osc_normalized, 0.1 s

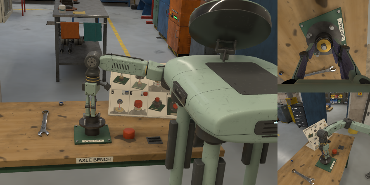R 689 376 128, 0 0 -100, -94 34 0, 50. Base. Camera -934 508 864, 91 -20 -37, -19 -98 5

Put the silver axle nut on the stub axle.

[0.000, 0.000, 0.036, 0.000, 0.000, 0.000, 0.17, 0.000, 0.000, 0.000]
